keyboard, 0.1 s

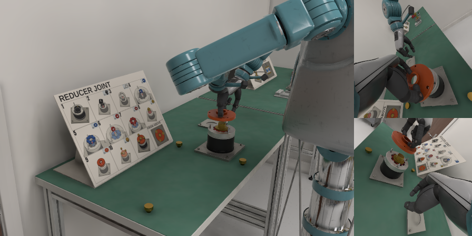R 227 485 1375, 0 100 0, -88 0 -47, 10, tips 16 29 124, 15 65 126, 7 43 74. L 169 436 1194, 1 100 2, -17 2 -98, 21, tips 17 -22 107, 17 -71 108, 6 -45 62. Base. Camera 589, 1 36 93, 100 -3 0

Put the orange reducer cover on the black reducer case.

L> d1 f3 w6 q1 x15
